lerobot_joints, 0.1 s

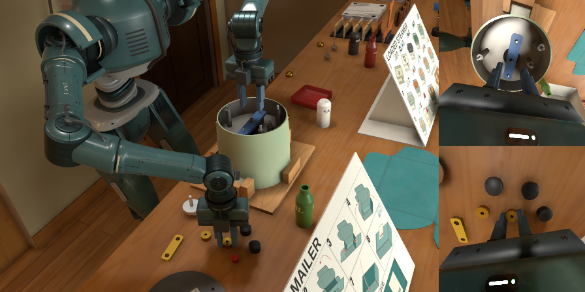R joints 76 48 -99 80 -96 69 -81, 510 -310 4, 0 0 -100, 91 41 0, 22. L joints 104 8 -101 85 -75 82 -15, 445 -32 205, 0 0 -100, 100 0 0, 38. Torso joints 393. Base. Camera 883 -836 761, -45 66 -60, 86 50 -10
{"right_j1.pos": 76.1, "right_j2.pos": 48.1, "right_j3.pos": -99.0, "right_j4.pos": 79.7, "right_j5.pos": -96.2, "right_j6.pos": 69.2, "right_j7.pos": -80.9, "right_grip.pos": 20, "left_j1.pos": 104.3, "left_j2.pos": 7.6, "left_j3.pos": -101.3, "left_j4.pos": 85.3, "left_j5.pos": -74.9, "left_j6.pos": 82.3, "left_j7.pos": -14.8, "left_grip.pos": 35, "t1.pos": 393.2, "forward.pos": 0.0, "left.pos": 0.0, "turn_left.pos": 0.0}

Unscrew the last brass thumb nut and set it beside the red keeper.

{"right_j1.pos": 76.1, "right_j2.pos": 48.1, "right_j3.pos": -99.0, "right_j4.pos": 79.6, "right_j5.pos": -96.2, "right_j6.pos": 69.2, "right_j7.pos": -81.0, "right_grip.pos": 0, "left_j1.pos": 102.1, "left_j2.pos": 7.3, "left_j3.pos": -102.8, "left_j4.pos": 85.7, "left_j5.pos": -76.9, "left_j6.pos": 80.2, "left_j7.pos": -14.3, "left_grip.pos": 35, "t1.pos": 393.1, "forward.pos": 0.0, "left.pos": 0.0, "turn_left.pos": 0.0}
